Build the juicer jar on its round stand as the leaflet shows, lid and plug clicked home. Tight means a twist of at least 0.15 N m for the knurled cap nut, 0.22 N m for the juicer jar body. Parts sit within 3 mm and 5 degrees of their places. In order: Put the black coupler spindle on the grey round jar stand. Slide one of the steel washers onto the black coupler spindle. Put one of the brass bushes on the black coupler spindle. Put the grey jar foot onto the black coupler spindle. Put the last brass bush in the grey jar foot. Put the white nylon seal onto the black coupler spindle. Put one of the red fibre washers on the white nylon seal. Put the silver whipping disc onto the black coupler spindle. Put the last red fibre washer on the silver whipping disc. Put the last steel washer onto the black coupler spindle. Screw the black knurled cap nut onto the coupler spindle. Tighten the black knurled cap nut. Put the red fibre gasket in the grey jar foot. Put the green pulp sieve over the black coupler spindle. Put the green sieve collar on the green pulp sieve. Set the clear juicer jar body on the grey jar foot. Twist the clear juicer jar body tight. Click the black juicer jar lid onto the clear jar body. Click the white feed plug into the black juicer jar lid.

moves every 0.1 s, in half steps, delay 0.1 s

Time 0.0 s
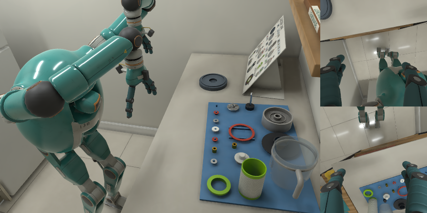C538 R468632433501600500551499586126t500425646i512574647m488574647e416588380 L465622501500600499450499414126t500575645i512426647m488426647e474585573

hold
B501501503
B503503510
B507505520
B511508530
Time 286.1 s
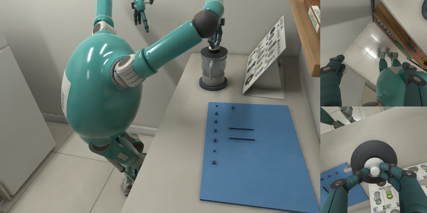C538 R553634544502600504553495584031t500477645i512524646m488524646e530582470 L463622600501600500539499408126t500575645i512426647m488426647e411585650

Rt500496501i500501500
R500492500
R500480500
R494464496t500501500
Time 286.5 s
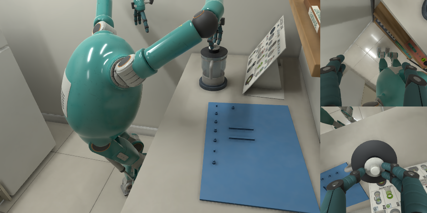C538 R553633544502600504553495584036t500473645i512526646m488526646e530582470 L463622600501600500539499408126t500575645i512426647m488426647e411585650

R483450489
R466454476
R445476458e483478451
R438490449
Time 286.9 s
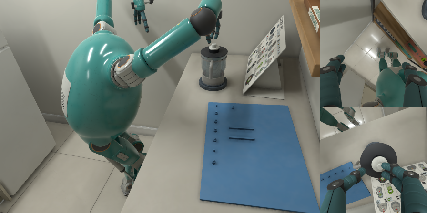C538 R547624540502600504553495584035t500473645i512526646m488526646e528579467 L463622600501600500539499408126t500575645i512426647m488426647e411585650

R444496454
R451498462
R460498469499500503500
R469498477
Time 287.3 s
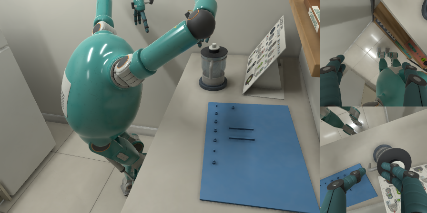C538 R535623530503600504553495584035t500473645i512526646m488526646e525577455 L463622600501600500539499408126t500575645i512426647m488426647e411585650

R477498483
R486498490
R496500495
hold
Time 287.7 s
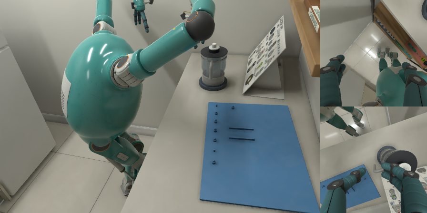C538 R531623527502600504553496584035t500473645i512526646m488526646e523577451 L463622600501600500539499408126t500575645i512426647m488426647e411585650

hold
hold
hold
hold
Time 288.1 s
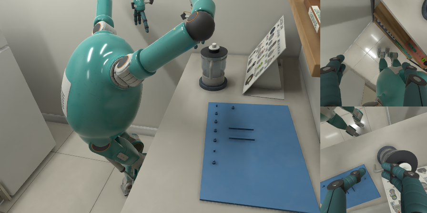C538 R531623527502600504553496584035t500473645i512526646m488526646e523577451 L463622600501600500539499408126t500575645i512426647m488426647e411585650

hold
hold
hold
hold
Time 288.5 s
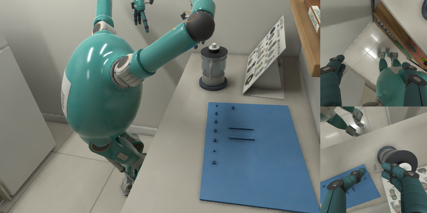C538 R531623527502600504553496584035t500473645i512526646m488526646e523577451 L463622600501600500539499408126t500575645i512426647m488426647e411585650

done
